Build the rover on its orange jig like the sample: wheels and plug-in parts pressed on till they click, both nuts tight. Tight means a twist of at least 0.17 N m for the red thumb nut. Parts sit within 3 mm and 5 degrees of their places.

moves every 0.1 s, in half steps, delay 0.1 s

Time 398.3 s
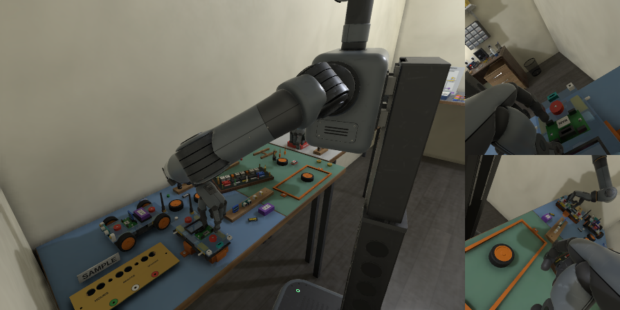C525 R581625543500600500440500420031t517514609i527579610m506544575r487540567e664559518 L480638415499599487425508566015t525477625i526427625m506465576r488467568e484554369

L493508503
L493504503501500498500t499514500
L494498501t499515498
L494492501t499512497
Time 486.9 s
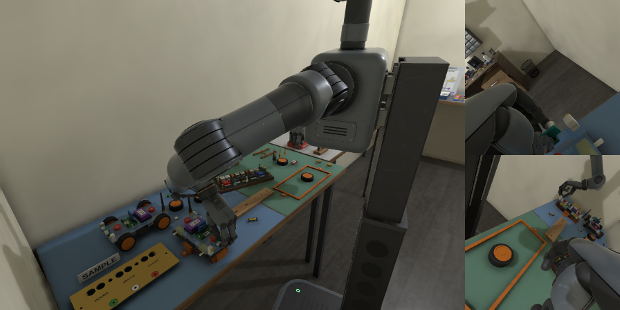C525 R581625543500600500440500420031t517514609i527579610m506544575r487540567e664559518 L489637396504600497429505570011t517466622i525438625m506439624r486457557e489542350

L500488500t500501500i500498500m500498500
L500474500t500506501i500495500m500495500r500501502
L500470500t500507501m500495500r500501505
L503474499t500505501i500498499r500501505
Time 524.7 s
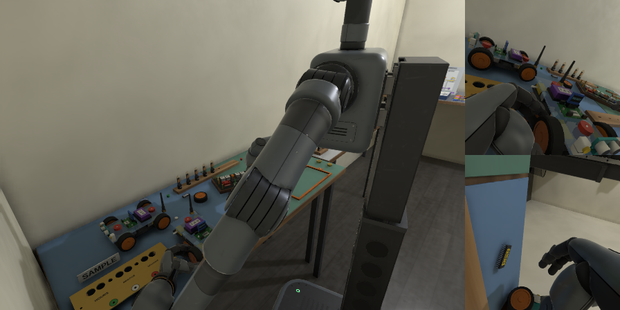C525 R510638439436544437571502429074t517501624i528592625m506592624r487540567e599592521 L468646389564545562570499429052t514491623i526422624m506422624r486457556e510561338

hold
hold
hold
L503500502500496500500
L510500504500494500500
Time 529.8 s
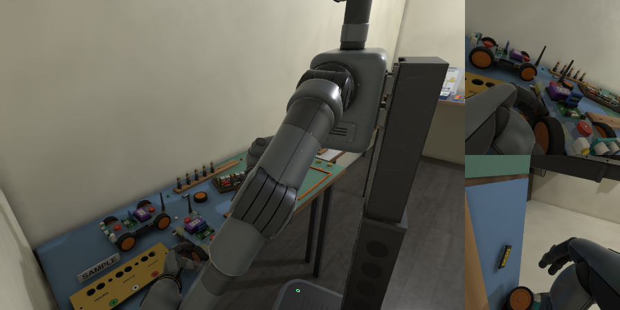C525 R510638439436544437571502429074t517501624i528592625m506592624r487540567e599592521 L470646390561545565573499432074t515500623i528410625m506410625r487458560e512560336

Lr500501505
Lr500501504
hold
hold
Lr500500501
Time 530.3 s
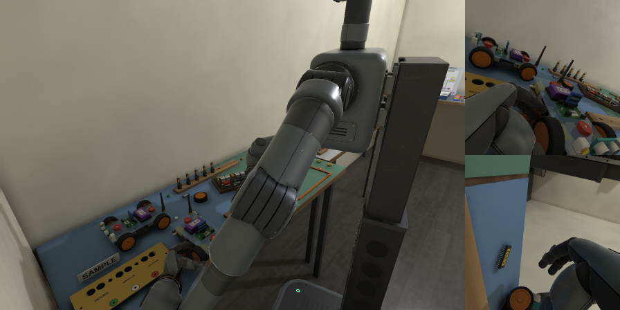C525 R510638439436544437571502429074t517501624i528592625m506592624r487540567e599592521 L470646390561545565573499432074t516499623i528408625m506408624r487460567e513560336

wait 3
L490500489
L480500476
L475500472
L477500476
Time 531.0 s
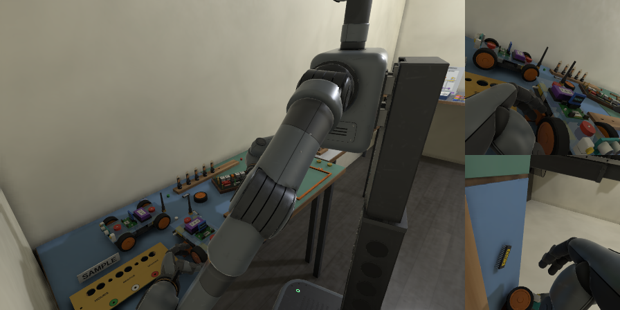C525 R510638439436544437571502429074t517501624i528592625m506592624r487540567e599592521 L468646387561545565573499432074t516499623i528408625m506408624r487459567e512561337

L486500484
hold
hold
hold
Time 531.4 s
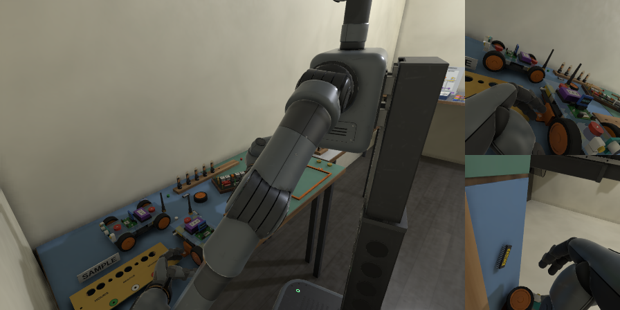C525 R510638439436544437571502429074t517501624i528592625m506592624r487540567e599592521 L465646384561545565573499432074t516499623i528408625m506408624r487459567e511563339

Lt501493500i499506500m500506500
L500500500501500503500t501487500i499512500m500511500
Lt500487500i499513500m500512500
L500500500500500500500t500488500i499512500m500512500
L501502498t500490500i499511500m500512500
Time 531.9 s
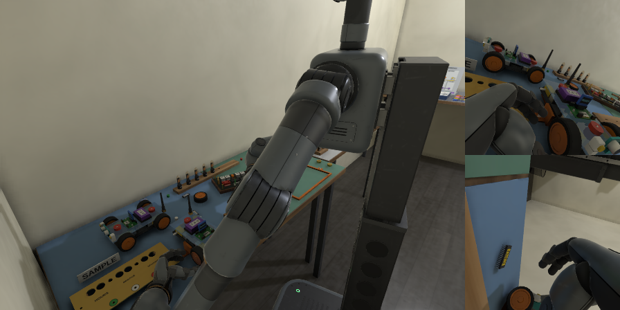C525 R510638439436544437571502429074t517501624i528592625m506592624r487540567e599592521 L465646384561546565573500432053t517488623i527419625m506418625r487459567e511563339

L505502496t500492500i500505500m500505500
L510502492t500498500i500504500m500504500
L515502488t500498500m500502500
L516504486t500497500i500503500m500503500
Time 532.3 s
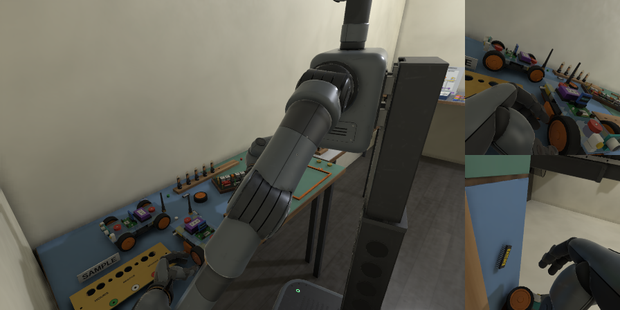C525 R510638439436544437571502429074t517501624i528592625m506592624r487540567e599592521 L465646383561545565573500432034t517478623i526428625m506428625r487459567e511563339

L516504486t501483496i499509498m500509497r500500498
L513504487t500499500i500501500m500501500r500501500
L511504490i500497501m500498501
Lr500500501
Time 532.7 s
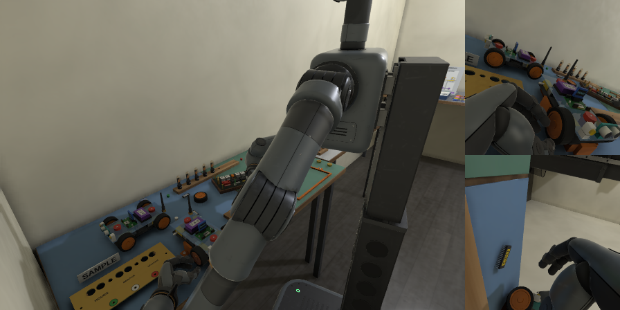C525 R510638439436544437571502429074t517501624i528592625m506592624r487540567e599592521 L469647380561545565573500432018t517469622i525435624m506434623r487460566e513563338

Li500498500
hold
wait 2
L503498502
L507498507
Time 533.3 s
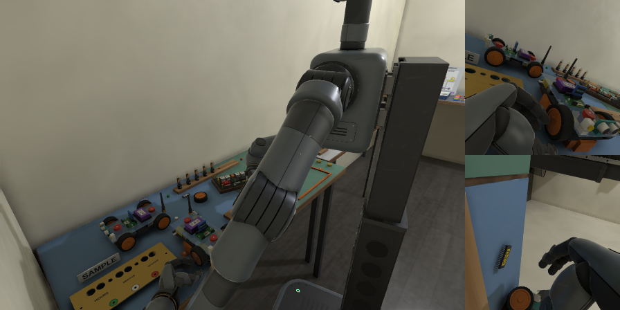C525 R510638439436544437571502429074t517501624i528592625m506592624r487540567e599592521 L469648380561545565573500432029t517476623i526430625m506430625r487460567e513563337

L510500511
L511502512
L513504513
L517504518
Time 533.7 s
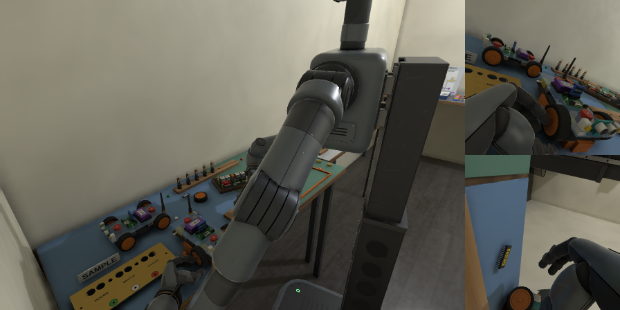C525 R510638439436544437571502429074t517501624i528592625m506592624r487540567e599592521 L471647381561546565573500432029t517476623i526431624m506430625r487460567e514562336

L522506521
L526506523i500497501
L525506525i500497502
Li500496502
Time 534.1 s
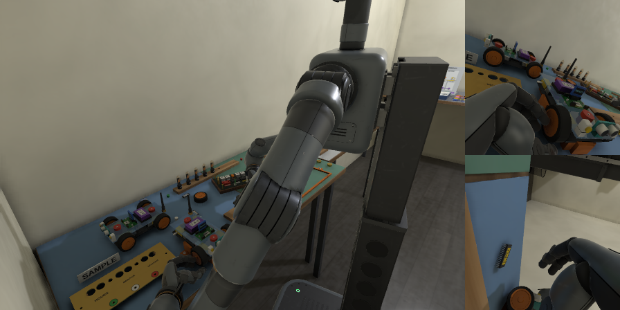C525 R509638438436544437571502429074t517501624i528592625m506592624r487540567e599592521 L471648382559546566575500433028t517476623i525432623m506430625r487460567e515561335

R504498505 Li500495502
L528506520i501494503
Li501493503
L526508523i501493502
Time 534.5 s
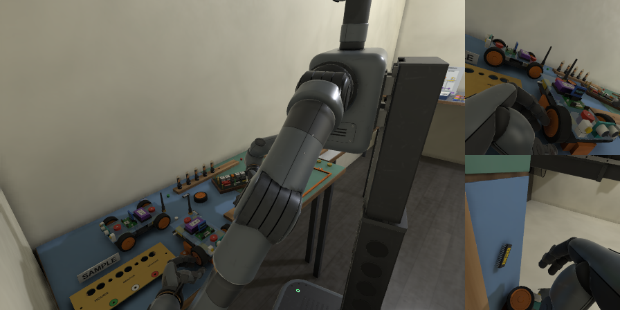C525 R509638438436544437571502429074t517501624i528592625m506592624r487540567e599592521 L470648381559545567575500434028t517476623i525433624m506430625r487460567e515561335

Li501492502
hold
Li501491502
hold
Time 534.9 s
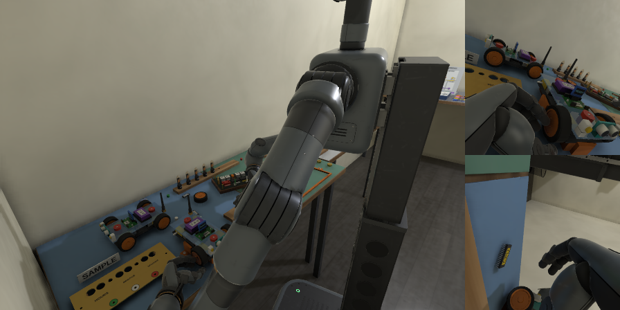C525 R509638438436544437571502429074t517501624i528592625m506592624r487540567e599592521 L470648382559545567575500434028t517476623i525433624m506430625r487460567e515561335

Li501490502
Li501490502
L523506524
L522506525
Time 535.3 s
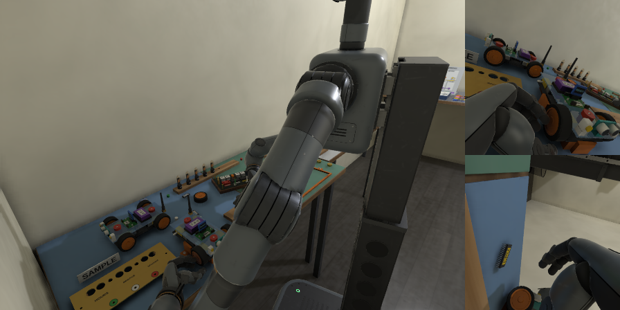C525 R509638439436544437571502429074t517501624i528592625m506592624r487540567e599592521 L471648382559546567575500434030t517476623i526430625m506430625r487460567e515561335

hold
L522504525
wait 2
Li501494501
Li500495501
hold
Li500496500
L518498516
L512494507
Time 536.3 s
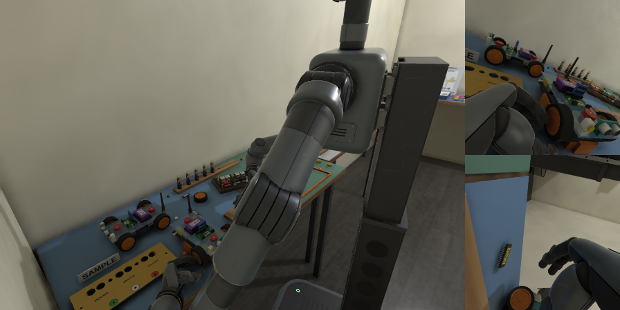C525 R509638439436544437571502429074t517501624i528592625m506592624r487540567e599592521 L470649382559546567575500434030t517476623i526428625m506430625r487460567e515561336

L504492500i500498501
R503498502 L499490494
L495494492i500500501
L492498490i500502500
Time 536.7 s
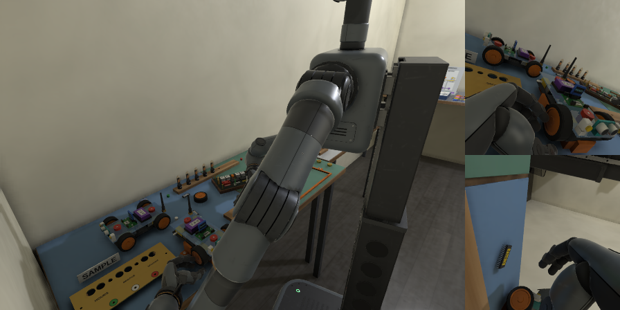C525 R510638439436544437571502429074t517501624i528592625m506592624r487540567e599592521 L470648381561545565573499432032t517476623i526426625m506430625r487460567e514562336

L493500493i500504499
L498500496
R500500500
Li500501500
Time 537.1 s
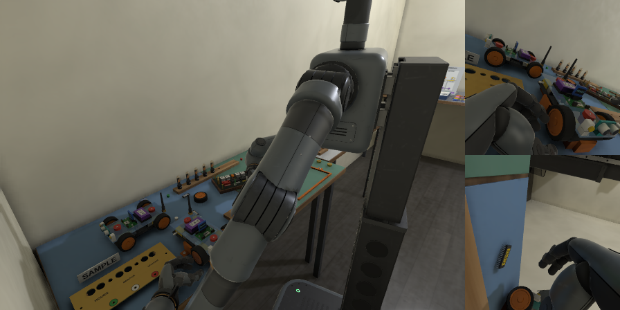C525 R510638439436544437571502429074t517501624i528592625m506592624r487540567e599592521 L469647380561545565573500432030t517476623i526429625m506430625r487460567e513563337

L499500502
hold
L498494499
L499482494
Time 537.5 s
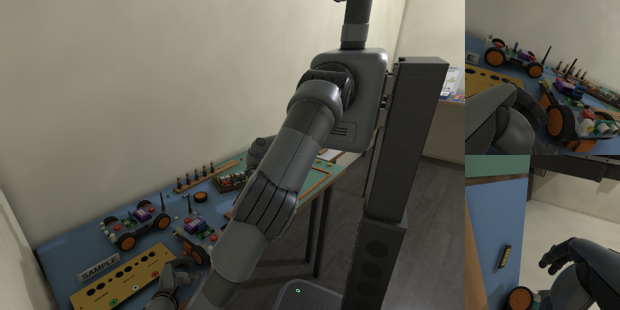C525 R510638439436544437571502429074t517501624i528592625m506592624r487540567e599592521 L469647380561545565573500432030t517476623i526430625m506430625r487460567e513563337

L499470494
L499462497e494458480
L500450500e496446476
L499434502
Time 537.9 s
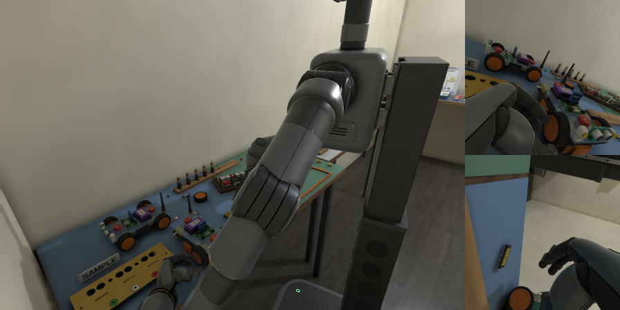C525 R510638439436544437571502429074t517501624i528592625m506592624r487540567e599592521 L469642379561545565573500432030t517476623i526430625m506430625r487460567e513557334

L500424500
R502500501 L502422501
L502434501
L500450500
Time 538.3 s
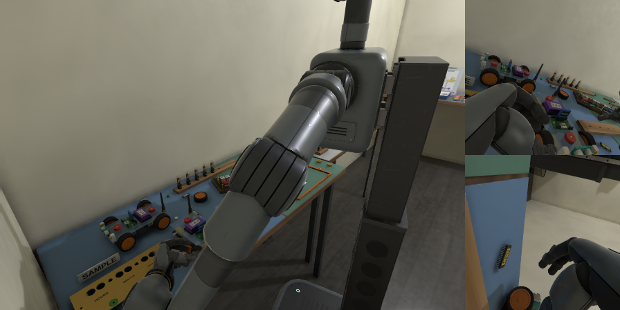C525 R510638439436544437571502429074t517501624i528592625m506592624r487540567e599592521 L469627379561546565573499432030t517476623i526430625m506430625r487460567e513541328

L498470499
L500488500
hold
L501500498
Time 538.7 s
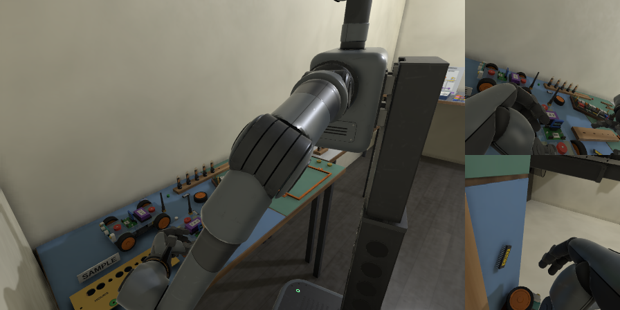C525 R510638439436544437571502429074t517501624i528592625m506592624r487540567e599592521 L469619379561546565573499432030t517476623i526430625m506430625r487460567e513534327

hold
R500500500 B496500499
B484500499
B472500499
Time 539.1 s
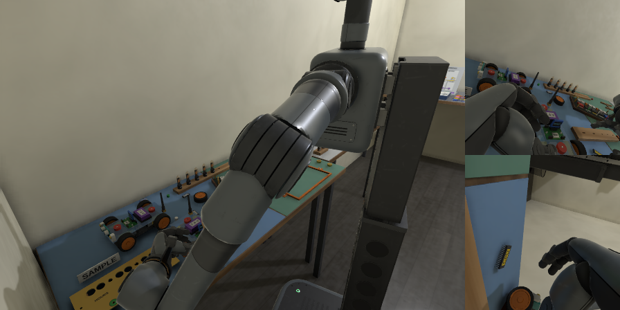C525 R510638439436544437571502429074t517501624i528592625m506592624r487540567e599592521 L469619379561545565573499432030t517476623i526430625m506430625r487460567e514535327

B469500498
B479500498
hold
hold
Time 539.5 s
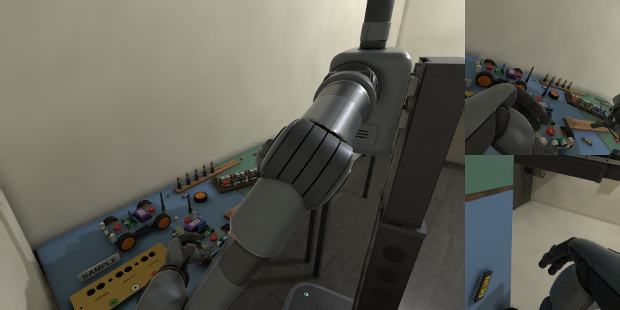C525 R521637433436544437571503429074t517501624i528592625m506592624r487540567e609592515 L480619372561545565573500432030t517476623i526430625m506430625r487460567e523535321

hold
hold
hold
hold
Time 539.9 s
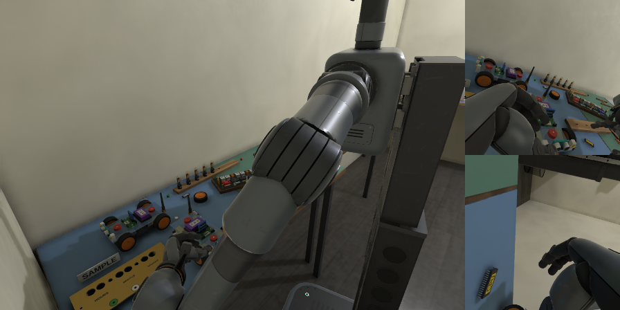C525 R518638435436544437570502429074t517501624i528592625m506592624r487540567e609592515 L477620375562545564573499431030t517476623i526430625m506430625r487460567e523535322

hold
hold
hold
R500500500
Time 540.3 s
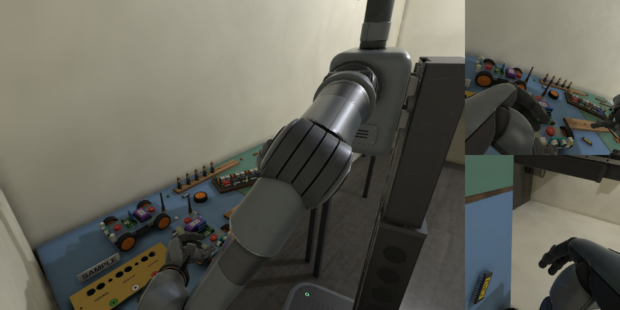C525 R520638434436544437570502429074t517501624i528592625m506592624r487540567e609592515 L479619374561545565573500431030t517476623i526430625m506430625r487460567e523535322

L507492504498502503500t500506500i501495500m500494500
L511480516493506507500t500511500i501489500m500488500
L513474529487510513500t500516500i501485500m500484500
L515472540482514517500t500517500i502483500m500483500
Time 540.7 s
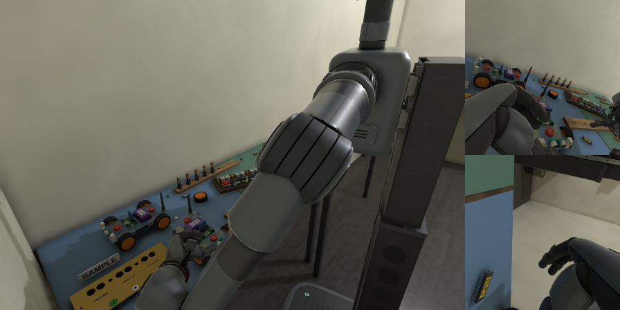C525 R520638433436544437571502429074t517501624i528592625m506592624r487540567e609592515 L480618375561548563571500430041t517482623i526425625m506424625r487460567e523531321

L518474547480516521500t500513500i501488500
L517474548480518525500
L514478546480518525500
L509480546481518526500m500499500
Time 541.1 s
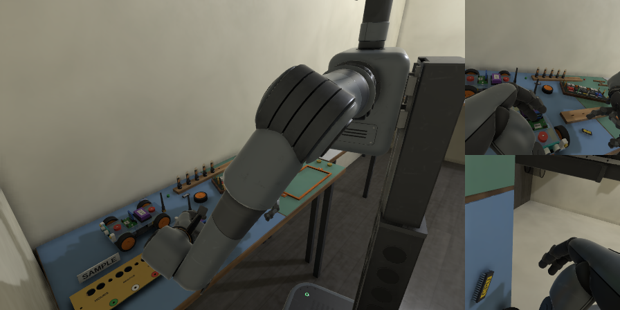C525 R520638434436544437571502429074t517501624i528592625m506592624r487540567e609592515 L483613384559565547563500422074t517499624i528408625m506408625r487460567e522518323

L506482546483518527500
L502484546483518527500
L499486547484518525500
L496488547486518527500
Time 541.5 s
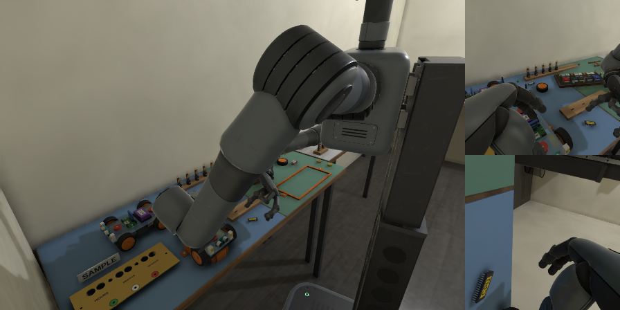C525 R520638434436544437570502429074t517501624i528592625m506592624r487540567e609592515 L484610393550582530552500414076t517500623i528408625m506407625r487460567e522509325

L494490548486518529500
L491490549486518529500
L487490551488516528500
L485492554489516529500
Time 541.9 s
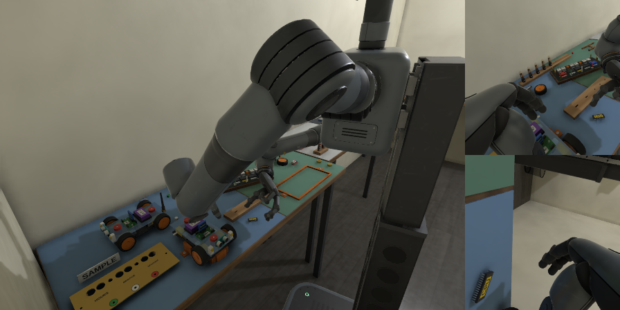C525 R520638434436544437570502429074t517501624i528592625m506592624r487540567e609592515 L483608403534593514539499408076t517500623i528408625m506407625r487460567e521509326

L482496555491518530500
L481498557492518532500
L480498558492518532500
L479500560493518531500
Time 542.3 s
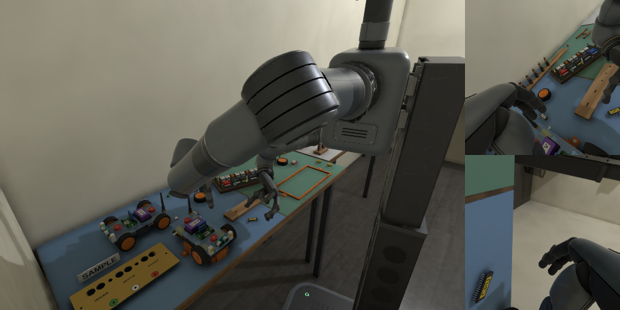C525 R520638434436544437570502429074t517501624i528592625m506592624r487540567e609592515 L478607414514599504528500404076t517500623i528408625m506407625r487460567e517517326

L478504562493518531500
L478506566494518532500
L477508568497518531500
L477510571497518531500
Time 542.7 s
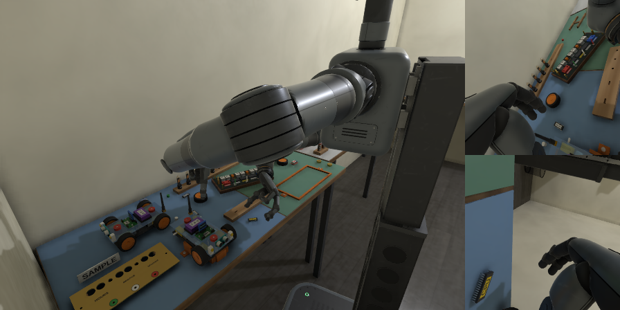C525 R520638434436544437570502429074t517501624i528592625m506592624r487540567e609592515 L473608428491600499515500401076t517500623i528408625m506407625r487460567e510526331

L478514573496518533500
L476516577498518534500
L479522579500518533500
L480526582502518532500
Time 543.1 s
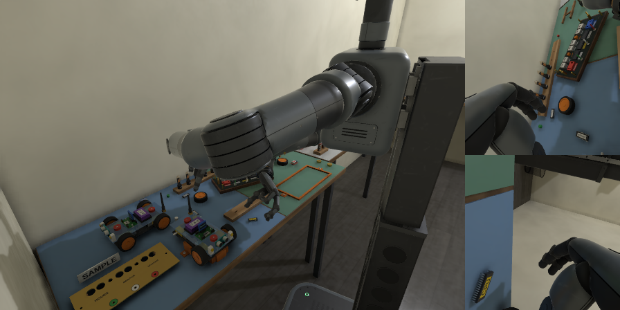C525 R520638434436544437570502429074t517501624i528592625m506592624r487540567e609592515 L467611444468595499501500400076t517500623i528408625m506407625r487460567e501536340

L480532584502518532500
L482542585503518533500e488572561
L486552583504518531500e506592558
L489564578505516529500e521600558
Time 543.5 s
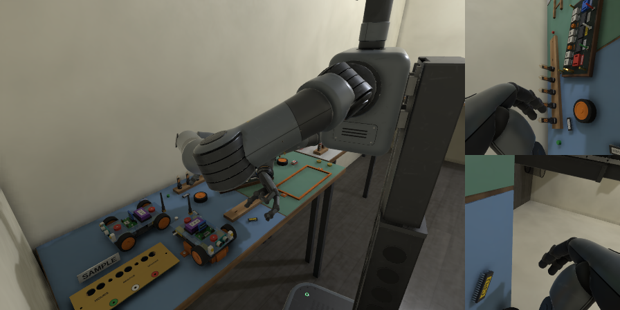C525 R520638434436544437570502429074t517501624i528592625m506592624r487540567e609592515 L461618462447585506488500401076t517500623i528408625m506407625r487460567e497550353

L490574565504514524500e532594555
L494584548504510519500e529574551
L496582528503506514500e525554539
L499566513e525542525
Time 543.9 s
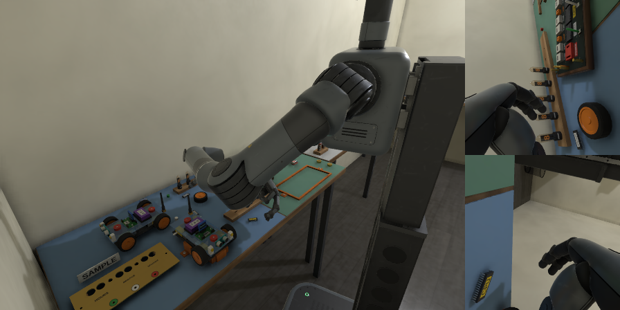C525 R520638434436544437570502429074t517501624i528592625m506592624r487540567e609592515 L459633477434574515478500403076t517500623i528408625m506407625r487460567e501568366

L499542502e520528513
L501518498e510512504
L501504498e503502499
hold
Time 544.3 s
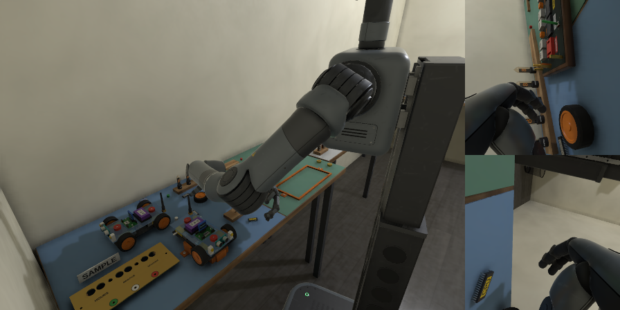C525 R520638434436544437570502429074t517501624i528592625m506592624r487540567e609592515 L459643479433572516477500403076t517500623i528408625m506407625r487460567e505574370

hold
L514510492500504500500
L527522484499506502500
L524530484
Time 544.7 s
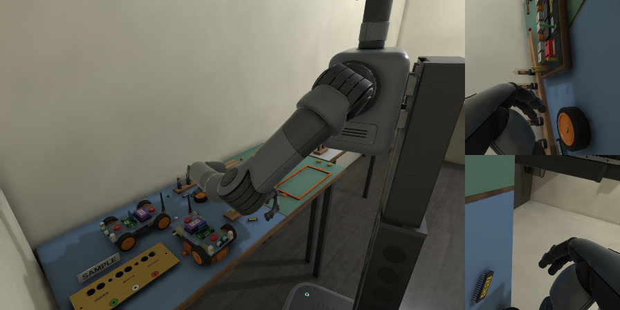C525 R520638434436544437571502429074t517501624i528592625m506592624r487540567e609592515 L460644478433572517475500403076t517500623i528408625m506407625r487460567e505574369

L511530493
L503530499
L502528501
L500516500
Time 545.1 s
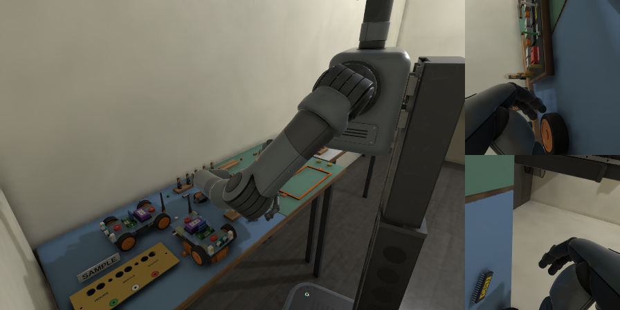C525 R520638434436544437571502429074t517501624i528592625m506592624r487540567e609592515 L463650477432571518474499403076t517500623i528408625m506407625r487460567e508577369

hold
hold
Li500499500
Lt500497500i500502500m500502500
Lt500491500i499507500m500508500
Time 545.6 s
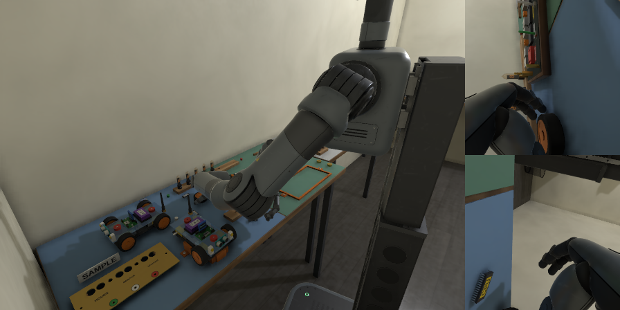C525 R520638434436544437571502429074t517501624i528592625m506592624r487540567e609592515 L463651477432571518474500403076t517500623i528408625m506407625r487460567e508578369

Lt500488500i499511500m500512500
Lt500488500i499511500m500512500
Lt500496500i499510500m500505500
Lt500502500i500504500m500500499
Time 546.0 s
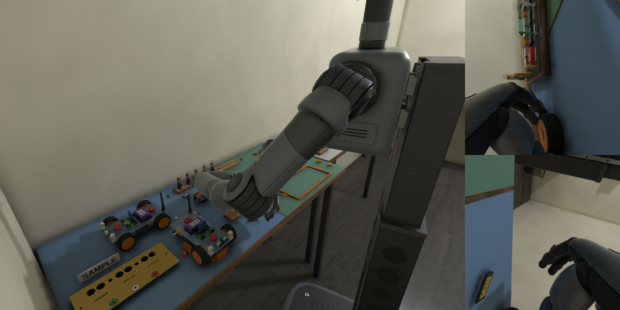C525 R520638434436544437570502429074t517501624i528592625m506592624r487540567e609592515 L463651477432571518474500404056t517489624i527416625m506418625r487460567e508578369

Lt501481498i499508500m500510498r500500498
Lt504458490i499518498m500520495r500500497
Lt506445479i498527494m500527491r500500497
Lt506448480r500500497
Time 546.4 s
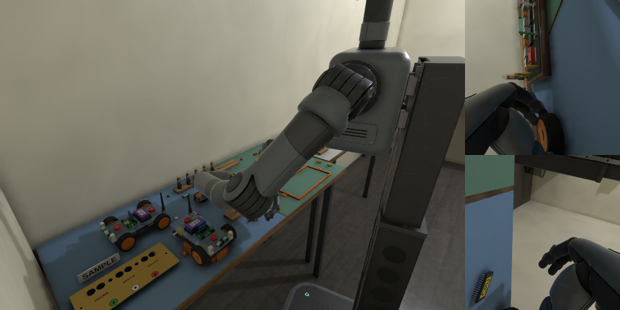C525 R520638434436544437570502429074t517501624i528592625m506592624r487540567e609592515 L463651477432571518474500404052t516487624i527418625m506419625r487460565e508578369

Lt506450481i498528494m500528491r500500497
Lt506456485i498525495m500525493r500500497
Lt505463489i498521496m500521494r500500497
L498500499t505470493i499517497m500518496r500500497
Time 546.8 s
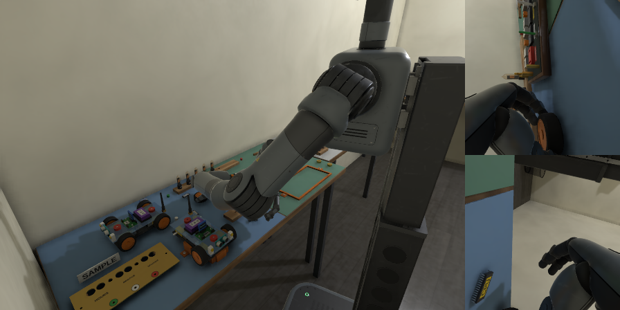C525 R520638434436544437571502429074t517501624i528592625m506592624r487540567e609592515 L463651477432571518474500403051t515486623i527418625m506419624r487460561e508578369

L499480497t504477496i499513498m500514497
L499454497501500498500t503485498i499509499m500510498r500499497e488482481
L497424493500498496500t501491500i500505500m500506500e482472472
L494406487496494491500t501492500e482466468
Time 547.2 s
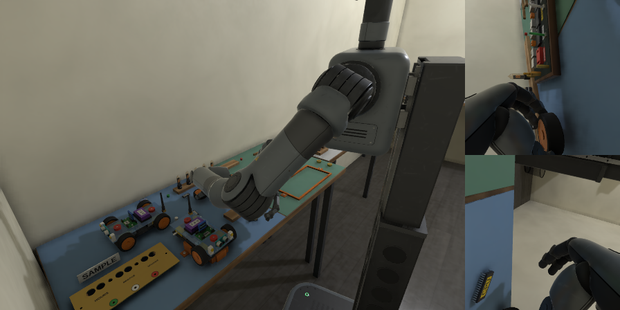C525 R520638434436544437571502429074t517501624i528592625m506592624r487540567e609592515 L463645476433572518474500403053t517488624i527418625m506420625r487459557e508576367

L491402476494488482500t501487499i499506500m500507499r500498500e481460467
L488406467496484476500t502476496i499511499m500512497r500499501e480456468
L484422462496480472500t503462490i499518497m500518494e482458472
L480436460496480469500t504454486i498523496m500523493
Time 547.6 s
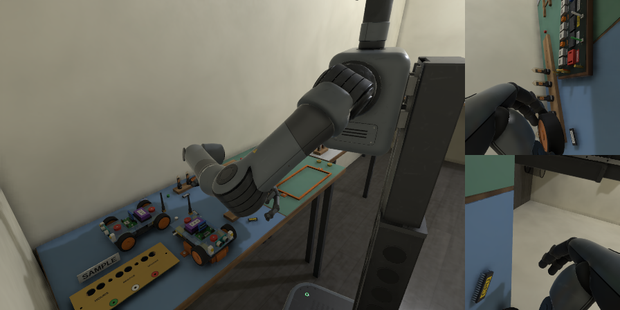C525 R520638434436544437571502429074t517501624i528592625m506592624r487540567e609592515 L461625470442581510483500401052t517488624i527418625m506420625r486458557e503568360

L480450457496480469500t504458488m500519495
L481460455497480470500t505464490i498521496m500517495r500500499
L481466458500480469500t505470494i499517498m500515496r500499499
L481472458500478469500t505478496i499513498m500511497
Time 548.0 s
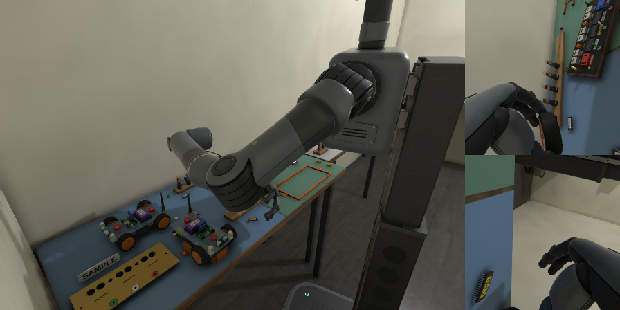C525 R520638434436544437571502429074t517501624i528592625m506592624r487540567e609592515 L458615461461592501498500400050t515486623i527417625m506421625r486458557e501561355

L480478457502478471500t503485498i499510499m500507498
L483484456502480471500t502489499i499508500m500505499
L481488455505480470500t501491499i499507499m500504499
L481490455505480470500t501488499i499510499m500505499
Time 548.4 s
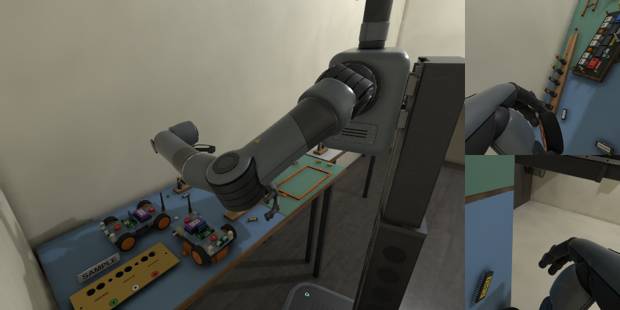C525 R520638434436544437571502429074t517501624i528592625m506592624r487540567e609592515 L455611451483599498514500401051t517487624i527417625m506422625r486457556e502558351

L481494455506480471500t502480497i499513499m500508498
L481498455506480471500t503471494i499517498m500512497
L482502453508480472500t503470494i499518498m500513497
L482504453508480472500m500514497
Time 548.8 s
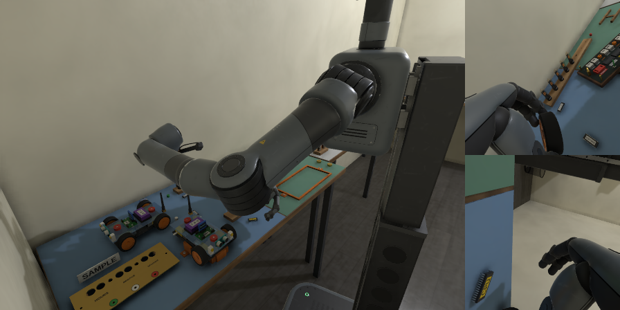C525 R520638434436544437571502429074t517501624i528592625m506592624r487540567e609592515 L451609442505600502529500404050t517486623i527417625m506422625r486457556e504557347

L482508453511480471500t503471494
L482510453512480472500t503473495i499516498m500512497
L485516453512480472500t503476496i499514499m500511497
L482518453514480473500t503479497i499513499m500509498
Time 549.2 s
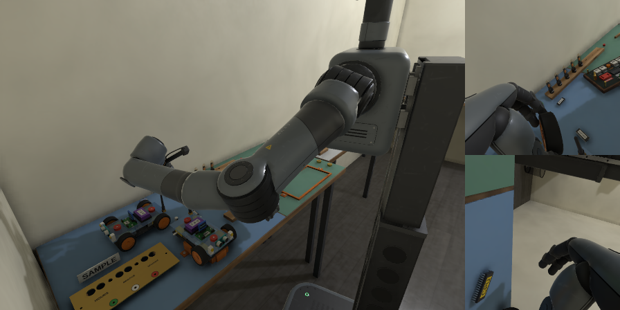C525 R520638434436544437571502429074t517501624i528592625m506592624r487540567e609592515 L448611432525596513543501410050t516487623i527417625m506422625r486457556e507559344

L482524453514480473500t502481497i499512499m500508498
L485528453514480473500t502482498
L485534453515480476500
L485542453517478477500t502480497i499513499
